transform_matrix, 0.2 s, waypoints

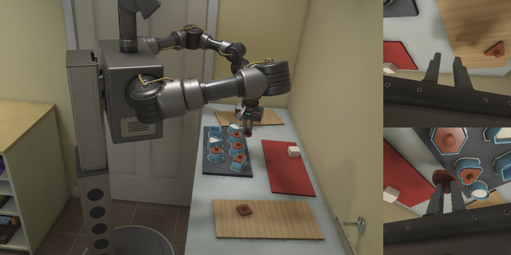R 541 -55 978, 18 20 -96, -75 66 0, 14. L 682 172 968, 32 -24 -92, 61 79 0, 24. Base. Camera -113 -1131 1647, 30 82 -48, 95 -32 5
right matrix: -0.637 -0.751 0.175 0.541 -0.723 0.661 0.201 -0.055 -0.267 0.002 -0.964 0.978; gripper: 0.014
left matrix: -0.723 0.614 0.316 0.682 0.565 0.789 -0.241 0.172 -0.397 0.004 -0.918 0.968; gripper: 0.024
base: 0.000 0.000 0.000

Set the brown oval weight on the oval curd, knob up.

right matrix: -0.556 -0.816 0.161 0.545 -0.783 0.578 0.227 0.050 -0.278 0.000 -0.960 0.978; gripper: 0.012
left matrix: -0.763 0.543 0.351 0.758 0.496 0.840 -0.220 0.241 -0.414 0.007 -0.910 0.958
base: 0.000 0.000 0.001
